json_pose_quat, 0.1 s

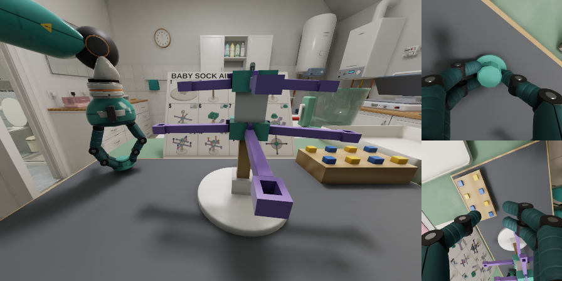R 434 -383 312, 0 -1 -100, -96 29 0, 27, tips 0 -23 145, 12 22 147, -12 22 146. L 516 218 45, 1 -1 -100, 53 -85 1, 23, tips 0 19 144, 12 -21 146, -12 -21 145. Base. Head 0 20. Camera 201 0 209, 94 0 -34, 0 -100 0
{"right": {"position": [0.434, -0.383, 0.312], "rotation": [0.003, 0.595, -0.804, 0.002], "gripper": 0.027, "thumb": [0.000, -0.023, 0.145], "index": [0.012, 0.022, 0.147], "middle": [-0.012, 0.022, 0.146]}, "left": {"position": [0.516, 0.218, 0.045], "rotation": [0.004, 0.961, 0.276, 0.002], "gripper": 0.023, "thumb": [0.000, 0.019, 0.144], "index": [0.012, -0.021, 0.146], "middle": [-0.012, -0.021, 0.145]}, "base": [0.000, 0.000, 0.000], "head": [0.000, 0.352]}

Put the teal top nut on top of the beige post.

{"right": {"position": [0.434, -0.384, 0.312]}, "left": {"position": [0.500, 0.199, 0.080], "rotation": [0.003, 0.927, 0.375, -0.001], "gripper": 0.008, "thumb": [0.000, 0.005, 0.139], "index": [0.012, -0.009, 0.142], "middle": [-0.012, -0.010, 0.142]}}
